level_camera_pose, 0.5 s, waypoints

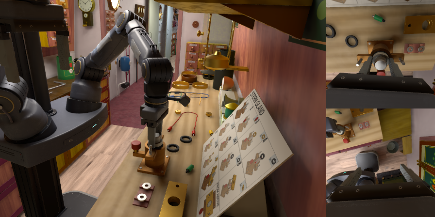R -239 103 431, 0 100 0, -36 0 -93, 110. L -10 355 599, 1 100 0, -33 0 -94, 46. Base. Camera 453, 2 38 92, 100 -4 0
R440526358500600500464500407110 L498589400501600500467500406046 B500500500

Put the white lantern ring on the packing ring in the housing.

L498589400500600500467500406063
